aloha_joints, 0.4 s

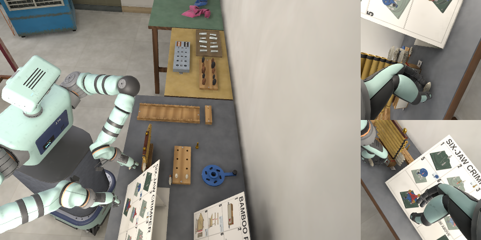R joints 140 79 -124 127 90 -41 60, 502 -163 124, 0 0 -100, 85 53 0, 24, tips 12 21 104, 17 58 105, 4 58 105. L joints 126 32 -112 120 100 -99 149, 458 62 14, -4 30 -95, -99 -13 0, 19, tips 14 -22 105, 18 -54 105, 4 -54 105. Torso joints 139. Base. Camera 837 -374 1063, -20 59 -78, 93 37 5
[2.204, 0.561, -1.948, 2.091, 1.739, -1.736, 2.607, 0.23, 0.014, -0.022, 0.105, 0.018, -0.054, 0.105, 0.004, -0.054, 0.105, 2.449, 1.387, -2.158, 2.220, 1.564, -0.718, 1.055, 0.30, 0.012, 0.021, 0.104, 0.017, 0.058, 0.105, 0.004, 0.058, 0.105, 0.139, 0.000, 0.000, 0.000]

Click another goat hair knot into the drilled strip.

[2.231, 0.578, -1.937, 2.105, 1.766, -1.738, 2.594, 0.28, 0.013, -0.021, 0.105, 0.018, -0.057, 0.105, 0.004, -0.057, 0.105, 2.450, 1.388, -2.158, 2.221, 1.563, -0.719, 1.057, 0.30, 0.013, 0.022, 0.105, 0.017, 0.058, 0.105, 0.004, 0.058, 0.105, 0.139, 0.000, 0.000, 0.000]
